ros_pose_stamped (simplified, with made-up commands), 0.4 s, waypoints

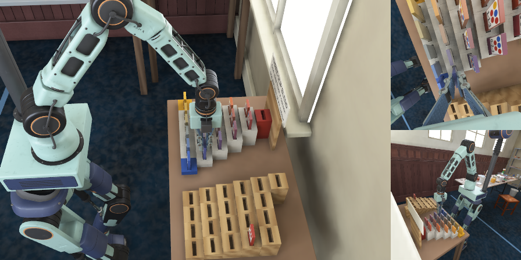R 471 68 90, 1 0 -100, 100 0 1, 8. Base. Camera 383 -730 1153, 4 63 -78, 100 -7 0
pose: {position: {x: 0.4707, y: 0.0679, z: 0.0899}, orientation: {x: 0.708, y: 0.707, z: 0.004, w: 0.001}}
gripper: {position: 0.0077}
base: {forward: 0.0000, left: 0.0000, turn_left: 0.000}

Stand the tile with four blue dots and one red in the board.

pose: {position: {x: 0.4706, y: 0.0677, z: 0.0775}, orientation: {x: 0.708, y: 0.707, z: 0.004, w: 0.001}}
gripper: {position: 0.0000}
base: {forward: 0.0000, left: 0.0001, turn_left: 0.000}
